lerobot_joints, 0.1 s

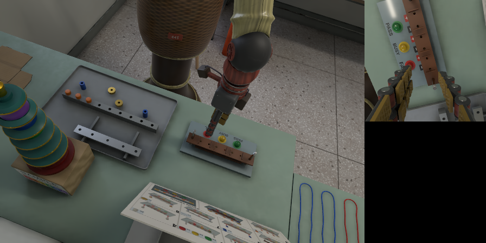R joints -13 29 33 78 0 39 -48, 641 149 160, 0 0 -100, 88 -48 0, 44. Torso joints 340. Base. Camera 1016 -1 743, -53 8 -84, -6 99 13
{"j1.pos": -13.5, "j2.pos": 29.2, "j3.pos": 33.2, "j4.pos": 78.0, "j5.pos": 0.4, "j6.pos": 39.3, "j7.pos": -48.2, "grip.pos": 34, "t1.pos": 339.8, "forward.pos": 0.0, "left.pos": 0.0, "turn_left.pos": 0.0}

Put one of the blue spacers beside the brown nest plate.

{"j1.pos": -10.4, "j2.pos": 26.1, "j3.pos": 34.6, "j4.pos": 81.6, "j5.pos": -0.2, "j6.pos": 37.8, "j7.pos": -41.8, "grip.pos": 34, "t1.pos": 339.8, "forward.pos": 0.1, "left.pos": 0.1, "turn_left.pos": 0.0}
